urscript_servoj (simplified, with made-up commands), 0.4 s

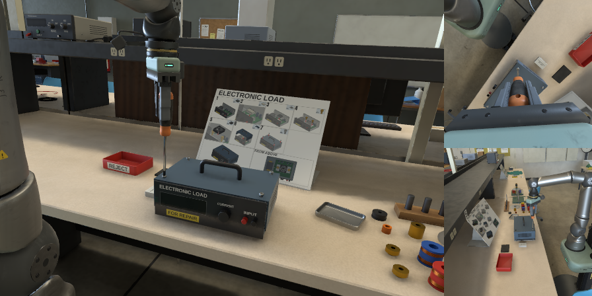R joints -8 -8 -13 106 -2 82 -137, 387 -43 257, 0 0 -100, 74 68 0, 31. Torso joints 443. Base. Camera -194 -362 388, 91 28 -30, 31 -95 6
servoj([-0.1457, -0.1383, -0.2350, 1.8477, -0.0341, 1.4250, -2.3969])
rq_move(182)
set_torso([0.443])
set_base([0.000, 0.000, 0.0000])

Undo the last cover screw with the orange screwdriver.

servoj([-0.1004, -0.1308, -0.1925, 1.8242, -0.0298, 1.4423, -1.8586])
rq_move(205)
